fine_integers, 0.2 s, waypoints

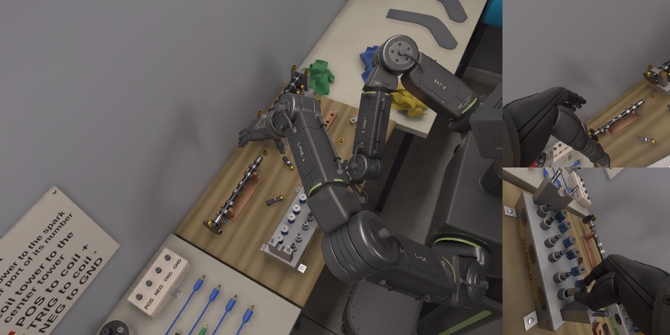R 424 11 117, 12 -23 -97, 90 44 0, 2, tips 15 28 105, 15 47 106, 6 38 53, -8 36 47, -18 35 42. L 565 87 374, 0 0 -100, -100 0 0, 81, tips 13 10 103, 18 -89 104, 3 -90 105, -11 -90 102, -24 -88 86. Base. Camera 275 560 1108, 33 -45 -83, -88 -46 -10
42382,1096,11662,15394,24729,-1974,182,1530,2831,10460,1505,4743,10590,550,3803,5253,-847,3556,4717,-1811,3516,4243,56517,8687,37367,22203,-22211,-25,8060,1263,1034,10330,1774,-8904,10425,333,-8953,10525,-1054,-9012,10209,-2365,-8788,8574,0,0,0

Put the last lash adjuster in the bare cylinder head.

42414,949,11709,15399,24732,-1959,17,1722,4236,9964,1538,3349,10052,552,3804,5244,-881,3491,4793,-1777,3519,4228,56494,8695,37377,22204,-22212,-25,8060,1263,1034,10330,1774,-8904,10425,333,-8953,10525,-1054,-9012,10209,-2365,-8788,8574,6,0,0
